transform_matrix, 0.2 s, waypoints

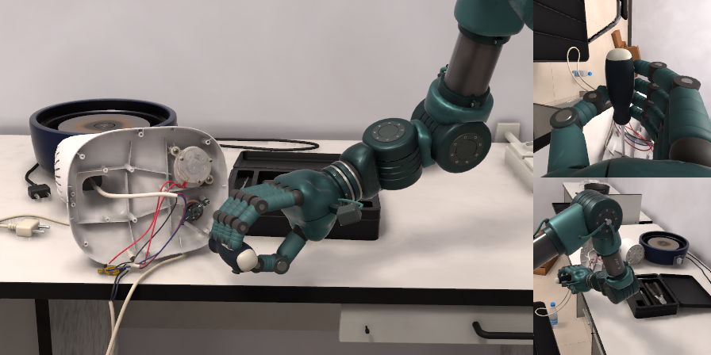R 389 430 84, -43 82 -37, -2 40 92, 24, tips 0 -23 145, 35 19 146, 12 19 146, -12 18 146, -35 15 146. Camera -571 403 510, 94 -1 -33, 0 -100 2
matrix: -0.903 -0.021 -0.429 0.389 -0.401 0.400 0.824 0.430 0.154 0.916 -0.370 0.084; gripper: 0.024; thumb: 0.000 -0.023 0.145; index: 0.035 0.019 0.146; middle: 0.012 0.019 0.146; ring: -0.012 0.018 0.146; little: -0.035 0.015 0.146

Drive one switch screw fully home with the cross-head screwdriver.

matrix: -0.903 0.030 -0.429 0.390 -0.402 0.294 0.867 0.430 0.152 0.955 -0.253 0.083; gripper: 0.009; thumb: 0.000 0.004 0.133; index: 0.035 0.006 0.142; middle: 0.012 0.005 0.140; ring: -0.012 0.008 0.142; little: -0.035 0.004 0.141
